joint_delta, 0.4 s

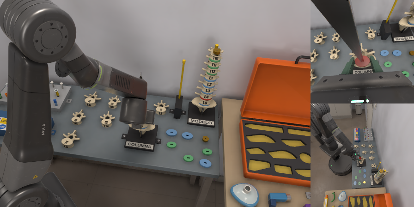R joints -2 31 105 59 27 -89, 517 66 139, 45 40 -80, 66 -75 0, 47. Torso joints 413. Base. Camera 110 -445 903, 47 50 -72, 75 -66 3

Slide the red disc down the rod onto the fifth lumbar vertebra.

R500502499500500500512 B500500500
